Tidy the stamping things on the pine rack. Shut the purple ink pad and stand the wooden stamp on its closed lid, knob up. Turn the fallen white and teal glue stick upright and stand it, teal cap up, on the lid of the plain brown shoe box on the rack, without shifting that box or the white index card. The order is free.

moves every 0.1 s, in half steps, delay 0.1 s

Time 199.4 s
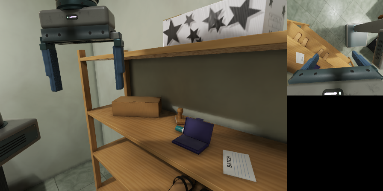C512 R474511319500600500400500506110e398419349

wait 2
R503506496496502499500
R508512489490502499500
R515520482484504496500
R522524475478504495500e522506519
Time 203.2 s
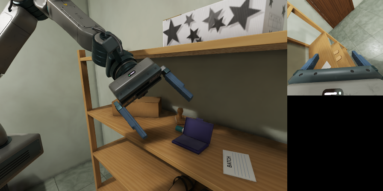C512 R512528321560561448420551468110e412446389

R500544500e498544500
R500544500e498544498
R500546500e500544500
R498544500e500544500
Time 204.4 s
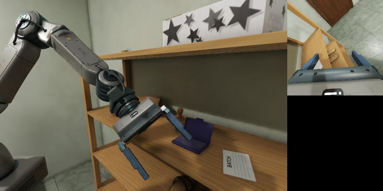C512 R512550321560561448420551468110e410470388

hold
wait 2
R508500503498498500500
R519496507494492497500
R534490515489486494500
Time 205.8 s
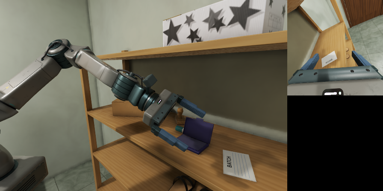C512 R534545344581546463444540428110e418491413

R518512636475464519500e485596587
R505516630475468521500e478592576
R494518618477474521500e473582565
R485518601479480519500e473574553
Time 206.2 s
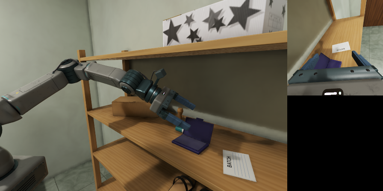C512 R538547371583551476462520410110e415509430

R481514580482486518500e474560541
R484512560484490514500e480548530
R489508541489494509500e487532519
R493504519
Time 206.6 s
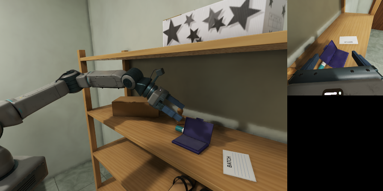C512 R534550389579558478471503404110e409522439

R497502508
hold
hold
R515502510500500500460
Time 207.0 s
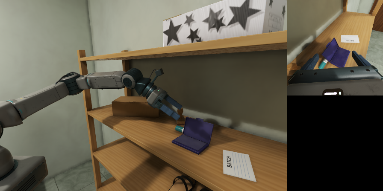C512 R534550391578558477472500404110e408524441

R531504522500500500460
R559510542498500498460
R577514557499500496460
R586524564500500498460
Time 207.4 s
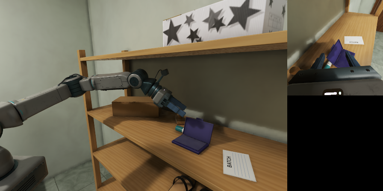C512 R542551397579557477472500404055e412527439

R585532562500500498460
R576544552500500500500
R560556538
R529564512502498502500e524542483
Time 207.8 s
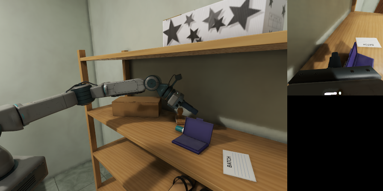C512 R557559409578557476471500404000e424536433

R497560490
R475534475
R466506467500500500500
R461482463
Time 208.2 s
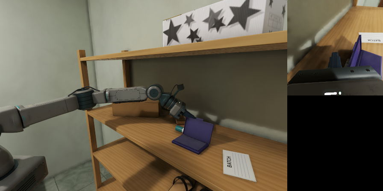C512 R556568406578558477472500404000e424541433

R459472462
R457474460
R457484456
R458494452
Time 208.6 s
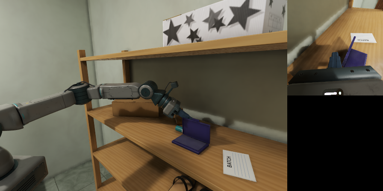C512 R549564399578558477472500404000e419536436

R460502450
R462514451e487494508
R466524453
R471534458
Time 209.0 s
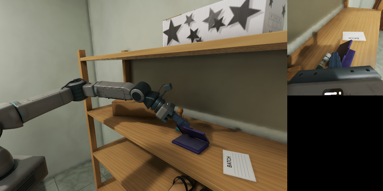C512 R541565389578558477472500404000e415532438

R476538465
R485536476
R492530485
R495526491
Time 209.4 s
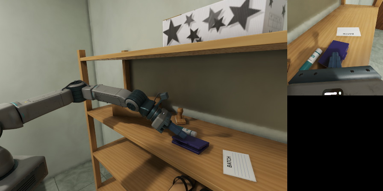C512 R537572382578558477472500404000e415534439

R497524494
R498524498
R500524500
hold
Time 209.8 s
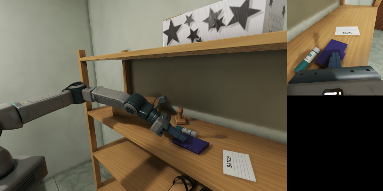C512 R536574381579556476471500404000e415536439

hold
hold
R501502504501498506500
R499480510501496506500e498480498
R498460530501488506500e490470501
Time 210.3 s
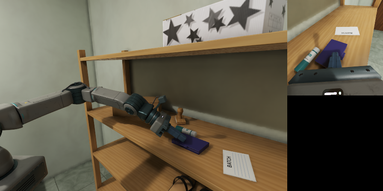C512 R536574381579557477472500404000e414536439

R495450556499478504540e481466506
R495458582500470502540e477470509
R495468598500464502540e472470510
R494472606500460502536e475474509
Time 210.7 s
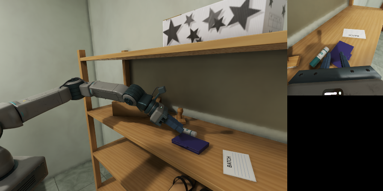C512 R535566391580559487485499401040e411530440

R494470606502460502500e479474505
R494472606502460502500e486476502
R492472606499460504500e484476502
R491474602500462502500e488478500
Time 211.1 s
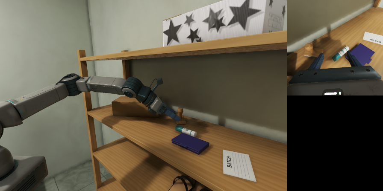C512 R534560412579560509512500401076e407525442

R491474596500464502500e490480499
R495482572502472502500
R496488548500482502500
R499494522500492500500
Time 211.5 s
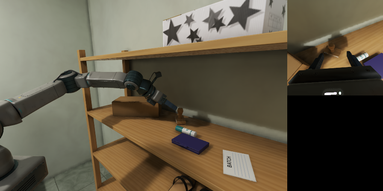C512 R532556431574562528535499406076e405521441

R499498508500496500500
R500500500
hold
hold
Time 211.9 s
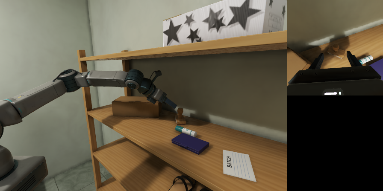C512 R531555434572562531539500408076e405520441

R510510503500500500481
R523520509
R544536516
R558546522
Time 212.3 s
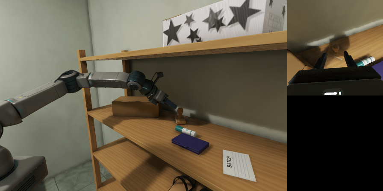C512 R534557435572562531539500408057e407521440

R560550522
R552544521e545542482
R534528515
R521518507
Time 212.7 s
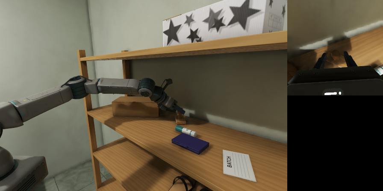C512 R546566440572562531539500408057e416528437

hold
R502502500
hold
R500498500500500500463
hold
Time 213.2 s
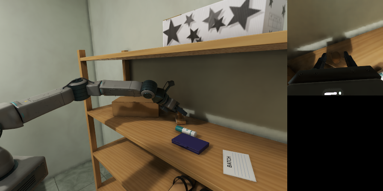C512 R547568440572562531539500408057e418531436

hold
hold
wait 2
R500490500
R499476496
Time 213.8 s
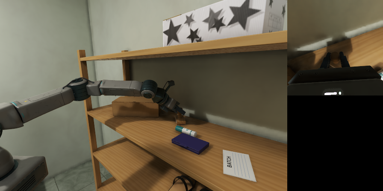C512 R547568440572562531539500408030e418531436

R497460477500494500500
R496450457500488500500
R493450430500482498500
R489456416500478498500
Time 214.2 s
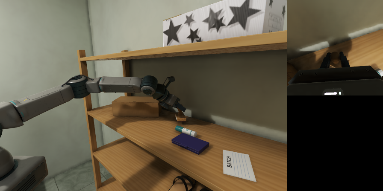C512 R547560435571562534544500410030e420524432

R487468403500476500500e534468458
R483478401500474500500
R477492400500476500500
R473500400500476500500
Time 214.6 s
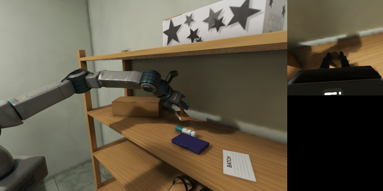C512 R545554418565561544557499418030e425519426

R471508399500478502500
R471510397500478502500e544492441
R469508397500478502500e547500438
R469510397500476500500
